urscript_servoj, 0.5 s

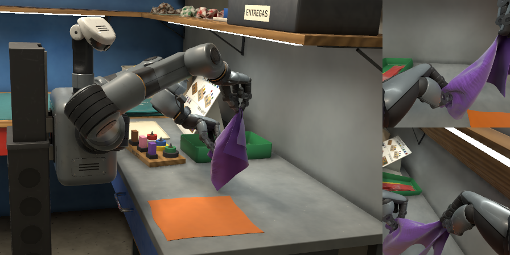R joints 84 129 -47 143 117 -44 21, 451 -236 276, 33 13 -94, 84 41 35, 0, tips 14 41 122, 23 46 123, 6 54 122, -14 43 56. L joints 100 45 -70 122 -126 76 -46, 438 -137 125, 20 -61 -77, -97 -25 -6, 0, tips 17 -36 123, 24 -49 125, 6 -46 123, -14 -43 56. Torso joints 458. Base. Camera -149 -1466 549, 34 91 -24, 94 -34 5
servoj([1.4620, 2.2576, -0.8214, 2.4878, 2.0354, -0.7666, 0.3676]) # right
rq_move(255) # right
set_thumb([0.014, 0.041, 0.122]) # right
set_index([0.023, 0.046, 0.123]) # right
set_middle([0.006, 0.054, 0.122]) # right
set_ring([-0.014, 0.043, 0.056]) # right
servoj([1.7411, 0.7770, -1.2295, 2.1294, -2.1970, 1.3266, -0.8075]) # left
rq_move(255) # left
set_thumb([0.017, -0.036, 0.123]) # left
set_index([0.024, -0.049, 0.125]) # left
set_middle([0.006, -0.046, 0.123]) # left
set_ring([-0.014, -0.043, 0.056]) # left
set_torso([0.458])
set_base([0.000, 0.000, 0.0000])

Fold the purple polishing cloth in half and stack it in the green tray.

servoj([1.4167, 2.2225, -0.8237, 2.4864, 1.9490, -0.7350, 0.3994]) # right
rq_move(254) # right
set_thumb([0.020, 0.066, 0.109]) # right
set_index([0.022, 0.031, 0.116]) # right
set_middle([0.006, 0.046, 0.118]) # right
set_ring([-0.013, 0.043, 0.056]) # right
servoj([1.8260, 0.8297, -1.2205, 2.1228, -2.0548, 1.4148, -0.9201]) # left
set_thumb([0.021, -0.069, 0.108]) # left
set_index([0.023, -0.031, 0.115]) # left
set_middle([0.006, -0.034, 0.116]) # left
set_ring([-0.013, -0.042, 0.057]) # left
